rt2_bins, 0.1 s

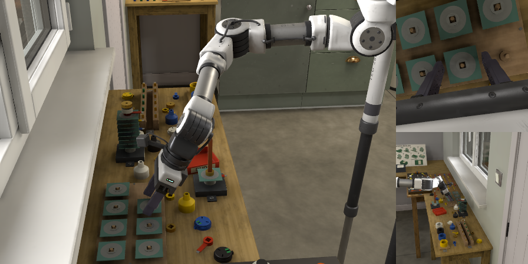R 834 262 32, 49 -1 -87, -1 -100 0, 65. Base. Camera 795 1219 737, -7 -87 -48, -100 8 0

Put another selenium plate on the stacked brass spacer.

0 128 128 128 128 128 128 103 128 128 128
